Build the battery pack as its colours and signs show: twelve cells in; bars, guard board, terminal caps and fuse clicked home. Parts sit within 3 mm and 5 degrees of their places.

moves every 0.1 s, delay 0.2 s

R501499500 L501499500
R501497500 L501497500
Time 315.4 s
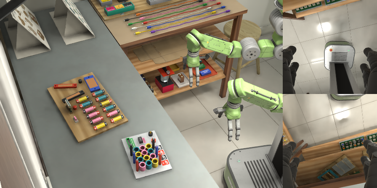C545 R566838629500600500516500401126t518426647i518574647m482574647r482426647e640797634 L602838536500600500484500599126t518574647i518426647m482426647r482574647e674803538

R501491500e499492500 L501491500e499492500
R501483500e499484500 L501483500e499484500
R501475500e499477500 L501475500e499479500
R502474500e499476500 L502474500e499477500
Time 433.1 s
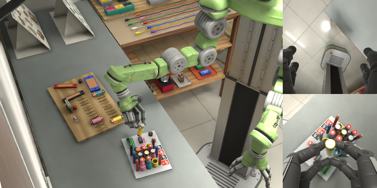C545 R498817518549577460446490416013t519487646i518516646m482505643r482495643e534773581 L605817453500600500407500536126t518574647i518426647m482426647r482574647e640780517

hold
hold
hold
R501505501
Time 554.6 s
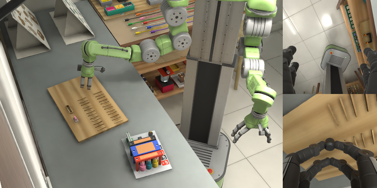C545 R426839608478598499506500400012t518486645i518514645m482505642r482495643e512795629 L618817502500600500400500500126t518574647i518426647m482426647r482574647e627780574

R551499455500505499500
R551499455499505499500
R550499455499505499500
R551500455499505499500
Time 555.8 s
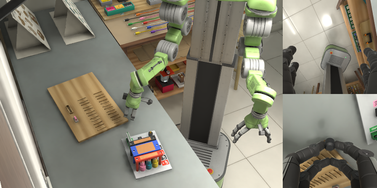C545 R487840554479598504485501401012t518486645i518514645m482505642r482495643e531789621 L618817502500600500400500500126t518574647i518426647m482426647r482574647e627780574

R538502466499503500500
R530502474499503499500
R520501483
R509500493
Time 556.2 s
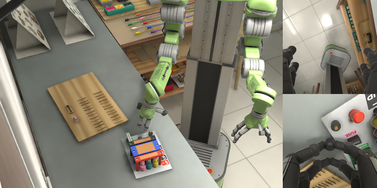C545 R502841540479598505480500402012t518486645i518514645m482505642r482495643e532787612 L618817502500600500400500500126t518574647i518426647m482426647r482574647e627780574

hold
hold
hold
hold
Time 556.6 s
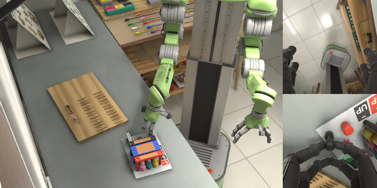C545 R505841538480598504479500402012t518486645i518514645m482505642r482495643e532787611 L618817502500600500400500500126t518574647i518426647m482426647r482574647e627780574

hold
hold
R499500501
hold
hold
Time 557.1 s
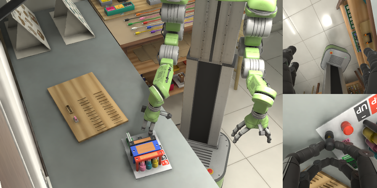C545 R505841537480598504479500402012t518486645i518514645m482505642r482495643e532787611 L618817502500600500400500500126t518574647i518426647m482426647r482574647e627780574

hold
R501502502501500501500
R502504502502500501500
R501505501
R500504500501500500500
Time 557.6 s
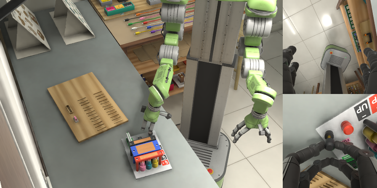C545 R504842538479598505479501402012t518486645i518514645m482505642r482495643e533787610 L618817502500600500400500500126t518574647i518426647m482426647r482574647e627780574

R499504501
R499504502
R499505502
R500506502
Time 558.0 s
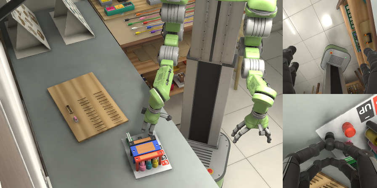C545 R504844538479598507479502402012t518486645i518514645m482505642r482495643e532787609 L618817502500600500400500500126t518574647i518426647m482426647r482574647e627780574

R500506501
R500505501
R500503501
Ri499466481
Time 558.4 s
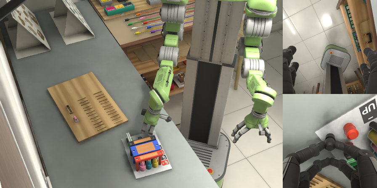C545 R504846538479598507479502402012t518486645i518514645m482505642r482495643e532788610 L618817502500600500400500500126t518574647i518426647m482426647r482574647e627780574

hold
hold
R500503502
R500506502
R500510503501500500500
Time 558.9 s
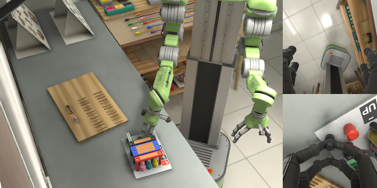C545 R504846538479598506479502402012t518486645i518514645m482505642r482495643e532789610 L618817502500600500400500500126t518574647i518426647m482426647r482574647e627780574

R500514504
R499516505
R499517505
hold
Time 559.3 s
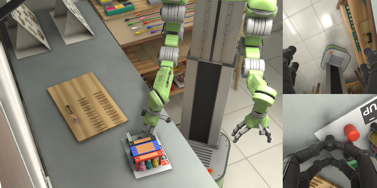C545 R504847538479598506479501402012t518487645i518514644m482505642r482495643e532789610 L618817502500600500400500500126t518574647i518426647m482426647r482574647e627780574

hold
R499511504
R500505503
R500500501
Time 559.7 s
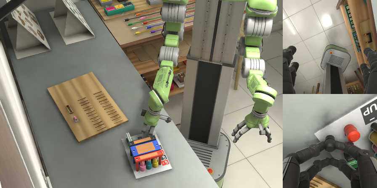C545 R504847538480598505479501402012t518487644i518515644m482505642r482495643e532789610 L618817502500600500400500500126t518574647i518426647m482426647r482574647e627780574

R500496501500500501500
R500496501
hold
hold
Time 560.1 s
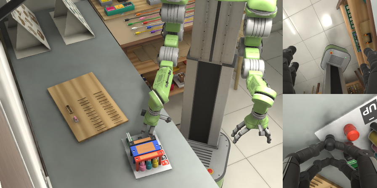C545 R504847538479598506479502402012t518486645i518514645m482505642r482495643e532789610 L617817502500600500400500500126t518574647i518426647m482426647r482574647e627780574

hold
R500499501500500500500t500519491i500472486m500480488r500521488
R500500501t500507498i500490497m500493497r500507497
Rt500499500i500501500m500501500r500499500
Rt500499500i500501500r500499500
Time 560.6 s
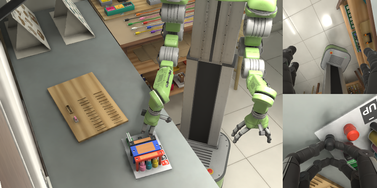C545 R504846538479598506480502402014t518485646i518515646m482505643r482494643e532788610 L618817502500600500400500500126t518574647i518426647m482426647r482574647e627780574

R500501501t500499500i500502500m500501500r500499500
Rt500498500i500502500m500502500r500498500
Rt500495500i500505500m500507501r500493501
R500499501t500493500i500505500m500511502r500490502
R500495501t500496500i500503500m500511502r500489502
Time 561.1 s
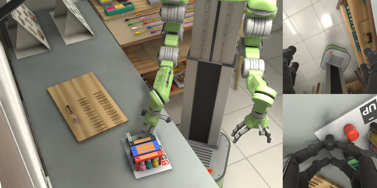C545 R504847538479598506479502402020t518482646i518518646m482509643r482491644e532789610 L618817502500600500400500500126t518574647i518426647m482426647r482574647e627780574

R498490502i500501501m500508502r500492502
R488485505500503500500m500505502
R476482509500506500500t500501500i500499500m500500501r500501501
R460485513499510499500t500504501i500495500m500497501r500503501
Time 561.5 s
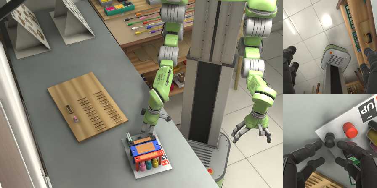C545 R502843538479598506478502402028t518478646i518522646m482520646r482480646e532787610 L618817502500600500400500500126t518574647i518426647m482426647r482574647e627780574

R448490516499513499500
R441493518499515500500t500504500r500502500
R440494518500515500500t500505498i500493498m500492497r500508497
R439496518500515500500t500502500i500499500m500499500r500501500
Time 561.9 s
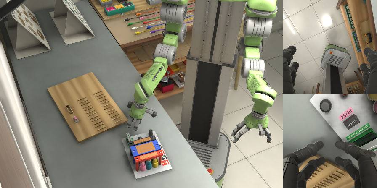C545 R483838544482598509461501408020t518482647i518517646m482517647r482483647e525785609 L618817502500600500400500500126t518574647i518426647m482426647r482574647e627780574

R439496518499515501500m500501500r500499500
R439497519499515501500t500499501
R440498518500515501500
R441499518500515501500
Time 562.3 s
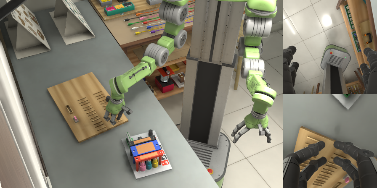C545 R457837551485598512442501418016t518484647i518516646m482516646r482484646e514782605 L618817502500600500400500500126t518574647i518426647m482426647r482574647e627780574

R442499517500514501500
R444500517500514501500
R447501516500513502500
R450502515500512502500
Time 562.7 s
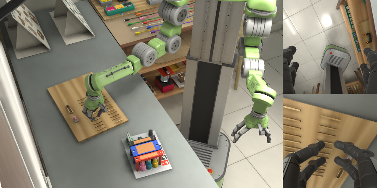C545 R432837558488598516426502433017t518483647i518516646m482517646r482483646e498777600 L617817502500600500400500500126t518574647i518426647m482426647r482574647e627780574

R455502513500511502500
R466501510499509502500
R478500507499506502500
R490499503
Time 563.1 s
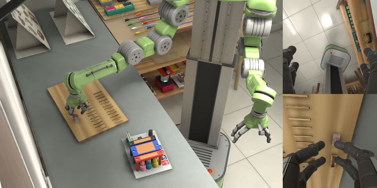C545 R413839564490598517416501446017t518483647i518516646m482517646r482483646e483771598 L617817502500600500400500500126t518574647i518426647m482426647r482574647e627780574

R498499501
hold
hold
Re499508498
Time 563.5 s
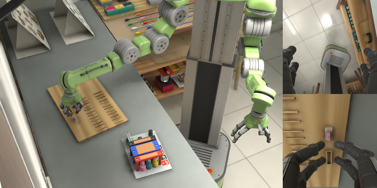C545 R410839565489598517415500447017t518483647i518516646m482517646r482483646e481770598 L617817502500600500400500500126t518574647i518426647m482426647r482574647e627780574

hold
R502501501500501500500
R502505501500503500500
R503510501500503500500
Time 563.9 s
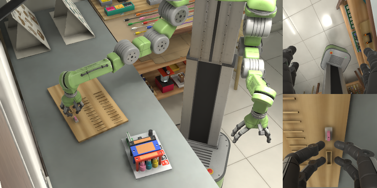C545 R410839565489598517415500448017t518483647i518516646m482517646r482483646e481771598 L617817502500600500400500500126t518574647i518426647m482426647r482574647e627780574

R503515501500503500500
R502516501
R501510501
R501504500500501501500t500505500i500496500m500496500r500504500
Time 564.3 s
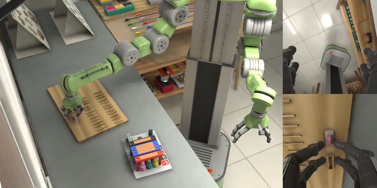C545 R411845565490598518413500451017t518483647i518516646m482517646r482483646e480773597 L617817502500600500400500500126t518574647i518426647m482426647r482574647e627780574

R502502501
Rt500505500i500495500m500496500r500505500
Rt500505500i500495500m500495500r500505500
Rt500505500i500495500r500505500
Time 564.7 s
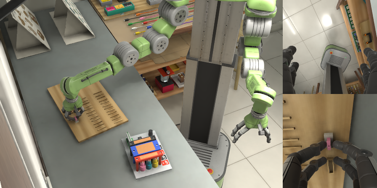C545 R411847565490598518412500452008t518488647i518513646m482513646r482487646e480774597 L617817502500600500400500500126t518574647i518426647m482426647r482574647e627780574

Rt500505500i500495500m500495500r500505500
Rt500500499i500500499m500495500r500505500
Ri500500499m500495500r500505500
Rt500507498i500492497m500495498r500505498
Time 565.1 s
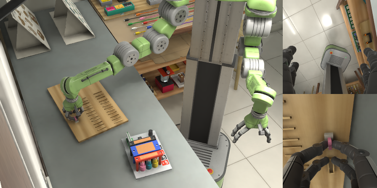C545 R411847565490598518412500452004t518491648i518511647m482508647r482492647e480774597 L617817502500600500400500500126t518574647i518426647m482426647r482574647e627780574

Rt500517493i500477490m500481490r500519490
Rt500525486i500466480m500469479r500531479
Rt500528483i500463475m500466476r500534476
Ri500463475
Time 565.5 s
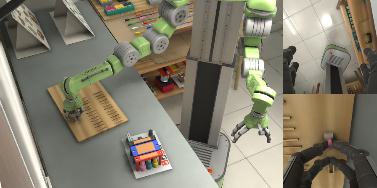C545 R411847565490598518412500452001t518492647i518509646m482505646r482495646e480774597 L617817502500600500400500500126t518574647i518426647m482426647r482574647e627780574

R502498500
Rm500468477
R502498501
hold
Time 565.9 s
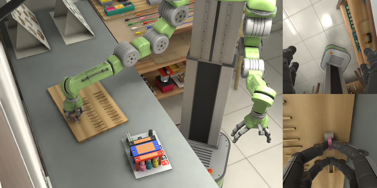C545 R411847565490598518412500452000t518493646i518509646m482505645r482496645e481774597 L617817502500600500400500500126t518574647i518426647m482426647r482574647e627780574

hold
R502494501
R504487501
R512477501
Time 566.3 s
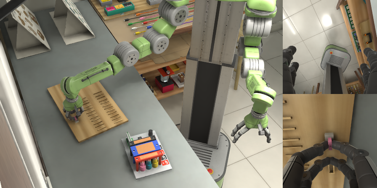C545 R411846565490598518412500452000t518493646i518509646m482505645r482495645e481774597 L617817502500600500400500500126t518574647i518426647m482426647r482574647e627780574

R523471502500501500500
R537469502500502500500
R550472501500503499500
R559481498500503499500
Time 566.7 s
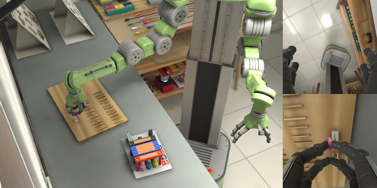C545 R419835565489598518412499453000t518493646i518509646m482505645r482495645e489773600 L617817502500600500400500500126t518574647i518426647m482426647r482574647e627780574

R562489495501503499500
R564496490501504499500
R563499485501504499500
R562501480500504499500
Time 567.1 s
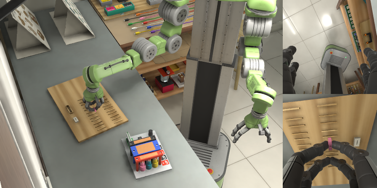C545 R444830563490598518410499457000t518493646i518509646m482505645r482495645e506773605 L618817502500600500400500500126t518574647i518426647m482426647r482574647e627780574

R560501476500504498500
R559501471500505498500
R555501467501504499500
R551506465501504499500
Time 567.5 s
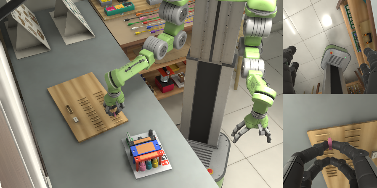C545 R469830553491598519407499462000t518493646i518509646m482505645r482495645e517772605 L618817502500600500400500500126t518574647i518426647m482426647r482574647e627780574

R546511464500504499500
R539517466
R532521470499502500500
R523519478499502500500
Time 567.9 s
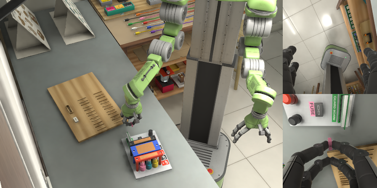C545 R488834538493598520406500467000t518493646i518509646m482505645r482495645e522771597 L618817502500600500400500500126t518574647i518426647m482426647r482574647e627780574

R514513486
R506507494
hold
hold
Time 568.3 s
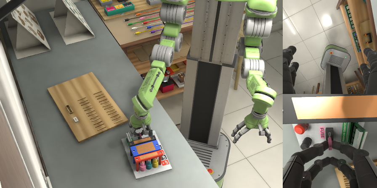C545 R495840531493598520405500468000t518493646i518509646m482505645r482495645e523773592 L618817502500600500400500500126t518574647i518426647m482426647r482574647e627780574

hold
hold
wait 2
R499500501
hold
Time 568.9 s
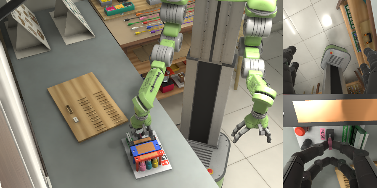C545 R495841531493598520405500468000t518493646i518509646m482505645r482495645e523773592 L618817502500600500400500500126t518574647i518426647m482426647r482574647e627780574

hold
hold
R501501502499501501500
R502503502498502503500
R502505502498502504500
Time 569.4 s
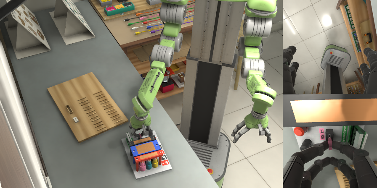C545 R495841531493598519405499469000t518493646i518509646m482505645r482495645e523774592 L618817502500600500400500500126t518574647i518426647m482426647r482574647e627780574

R501506502498502504500
R501505502
R501503501
R500502501
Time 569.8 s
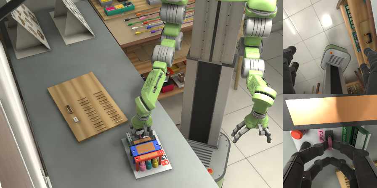C545 R495843531488598517404494471000t518493646i518509646m482505645r482495645e525776594 L618817502500600500400500500126t518574647i518426647m482426647r482574647e627780574

R500501501
hold
hold
R500502502
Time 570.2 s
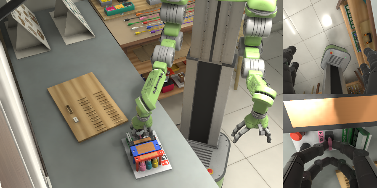C545 R495844531488598517404494471000t518493646i518509646m482505645r482495645e525776594 L618817502500600500400500500126t518574647i518426647m482426647r482574647e627780574

R500504502
R500506503501500500500
R500509503
R500513504
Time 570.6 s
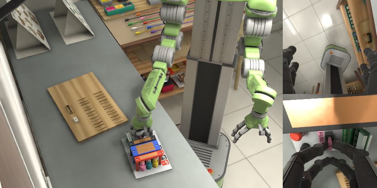C545 R495844531488598517404494471000t518493646i518509646m482505645r482495645e525776594 L618817502500600500400500500126t518574647i518426647m482426647r482574647e627780574

R500514504
R500513504502500499500
R500514504
hold
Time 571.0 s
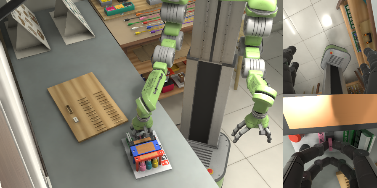C545 R495845531488598516404494471000t518494646i518510646m482505645r482495645e525777594 L618817502500600500400500500126t518574647i518426647m482426647r482574647e627780574

hold
R499510503502500500500
R499506502
R500502501
R500499501501500501500
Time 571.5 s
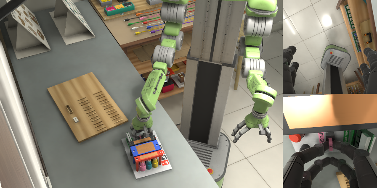C545 R495845531489598516404494471000t518494645i518510646m482505645r482495645e525777594 L618817502500600500400500500126t518574647i518426647m482426647r482574647e627780574

R500498501
hold
hold
R500499501t500514493i500479490m500482490r500518490
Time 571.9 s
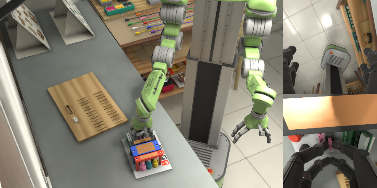C545 R495845531488598517405494471000t518493646i518509646m482505645r482495645e525776594 L617817502500600500400500500126t518574647i518426647m482426647r482574647e627780574

R500500501t499500500i500499500m500499500r500501500
Rt500499500i500501500m500501500r500499500
Rt500499500i500501500m500501500r500499500
Rt500498499i500501499m500501499r500499499
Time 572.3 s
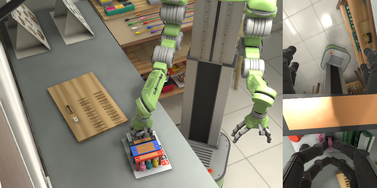C545 R495845531488598517405493471002t518492647i518511647m482506646r482494646e525776594 L618817502500600500400500500126t518574647i518426647m482426647r482574647e627780574

Rt500497499i500502499m500502499r500498499
Rt500492500i500507499m500507500r500492500
R500499501i500507500m500508501r500492501
R500494501i500504500r500493501
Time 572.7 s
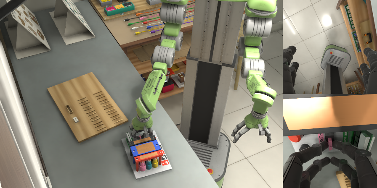C545 R495845531488598517404493471007t518489646i518513646m482508645r482492645e525777594 L618817502500600500400500500126t518574647i518426647m482426647r482574647e627780574

R500487501i500500501m500504501r500496501
R500477500
R499468498
R496462490
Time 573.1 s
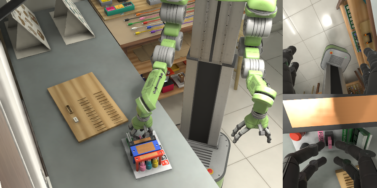C545 R495842531488598517404493471018t518483646i518518647m482516646r482484646e525774594 L618817502500600500400500500126t518574647i518426647m482426647r482574647e627780574

R493461483t500497500i500503500m500504500r500496500
R490460475t500492500i500508500m500509500r500491500
R488460470t500487500i500514500m500514500r500486500
R487461469t500483500i500517500m500517500r500483500
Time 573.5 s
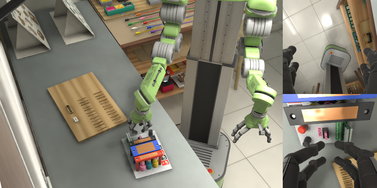C545 R493827526488598517405493471020t518482646i518518647m482518646r482482647e523766587 L618817502500600500400500500126t518574647i518426647m482426647r482574647e627780574

R488464472t500482500i500519500m500519500r500481500
R491471479t500487500m500514500r500486500
R494481487
R497490495
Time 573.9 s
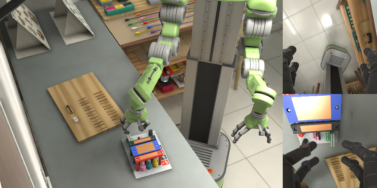C545 R488811513488598518404494471059t518462647i518537647m482537647r482463647e518756575 L618817502500600500400500500126t518574647i518426647m482426647r482574647e627780574

hold
Ri500501500
Rr500499500
hold
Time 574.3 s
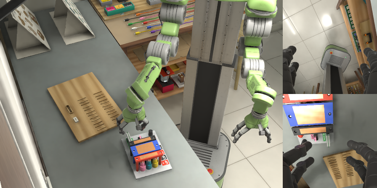C545 R487808510488598517404494471068t518458646i518542647m482542647r482458647e518754573 L618817502500600500400500500126t518574647i518426647m482426647r482574647e627780574

hold
hold
hold
hold
